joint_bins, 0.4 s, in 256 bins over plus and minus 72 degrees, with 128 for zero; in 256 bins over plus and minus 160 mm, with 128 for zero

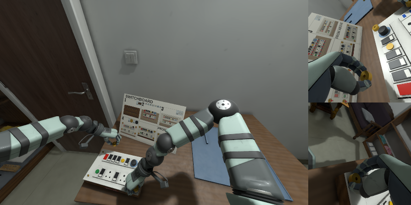R joints 111 26 59 130 25 -2 -89, 299 15 844, -1 0 -100, -18 98 0, 18, tips 12 25 104, 20 55 105, 5 56 105, -8 34 50. L joints 117 31 45 88 21 -40 -103, 523 108 886, 0 0 -100, -1 100 0, 17, tips 12 -24 104, 20 -54 105, 6 -53 105, -9 -36 47. Torso joints 664. Base. Camera 139 -23 1413, 78 -21 -59, -26 -97 0

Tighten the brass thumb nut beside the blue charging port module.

128 129 128 129 128 131 130 69 128 122 130 128 132 129 128 133 129 128 128 129 128 128 128 128 128 128 128 6 128 128 128 128 128 128 128 128 128 128 128 128 128 128 128 128
